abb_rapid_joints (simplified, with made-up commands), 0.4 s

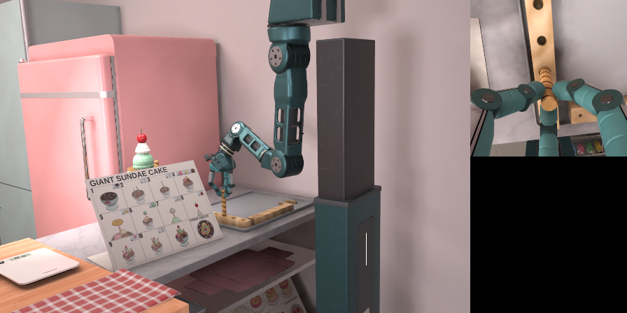R joints 16 -2 118 34 -92 117, 412 -40 129, 11 -8 -99, -61 -79 0, 11, tips 0 -13 152, 11 7 152, -13 7 153. Torso joints 831. Base. Camera -756 1314 563, 62 -76 -16, -78 -63 -4
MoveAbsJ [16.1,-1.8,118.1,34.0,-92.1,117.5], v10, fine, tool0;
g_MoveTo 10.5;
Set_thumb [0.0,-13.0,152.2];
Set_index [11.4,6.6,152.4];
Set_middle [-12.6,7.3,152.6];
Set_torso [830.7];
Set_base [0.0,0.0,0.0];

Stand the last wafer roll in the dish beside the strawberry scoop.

MoveAbsJ [16.1,-0.7,121.2,34.2,-95.6,119.8], v50, fine, tool0;
g_MoveTo 0.0;
Set_thumb [0.0,-1.3,146.6];
Set_index [-3.9,-2.0,143.1];
Set_middle [2.6,-2.3,143.3];
Set_base [0.2,0.0,0.0];
